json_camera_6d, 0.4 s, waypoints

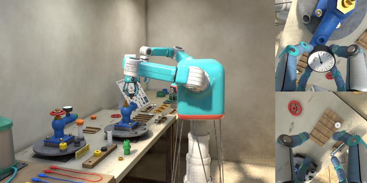R 33 -78 2170, -12 97 20, 85 20 -49, 65, tips 0 -39 123, 38 0 123, 0 40 124, -39 0 123. L -39 15 1874, 2 98 20, -59 17 -79, 45, tips 0 29 122, 29 0 122, 0 -29 122, -30 0 122. Base. Camera 605, -2 -98 -19
{"right": {"position": [0.033, -0.078, 2.170], "rotation": [0.512, -0.112, 0.851, 0.851, 0.202, -0.485], "gripper": 0.065, "thumb": [0.000, -0.039, 0.123], "index": [0.038, 0.000, 0.123], "middle": [0.000, 0.040, 0.124], "ring": [-0.039, 0.000, 0.123]}, "left": {"position": [-0.039, 0.015, 1.874], "rotation": [0.808, 0.099, -0.581, -0.589, 0.171, -0.790], "gripper": 0.045, "thumb": [0.000, 0.029, 0.122], "index": [0.029, 0.000, 0.122], "middle": [0.000, -0.029, 0.122], "ring": [-0.030, 0.000, 0.122]}, "base": [0.000, 0.000, 0.000]}

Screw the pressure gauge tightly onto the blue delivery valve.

{"right": {"position": [0.034, -0.077, 2.170], "rotation": [0.512, -0.111, 0.852, 0.851, 0.198, -0.486], "gripper": 0.065, "thumb": [0.000, -0.039, 0.123], "index": [0.038, 0.000, 0.123], "middle": [0.000, 0.040, 0.123], "ring": [-0.039, 0.000, 0.123]}, "left": {"position": [-0.037, 0.027, 1.857], "rotation": [0.808, 0.098, -0.581, -0.589, 0.171, -0.790], "gripper": 0.030, "thumb": [0.000, 0.009, 0.113], "index": [0.002, 0.002, 0.109], "middle": [-0.001, 0.000, 0.108], "ring": [-0.001, 0.002, 0.108]}, "base": [0.000, 0.000, 0.001]}
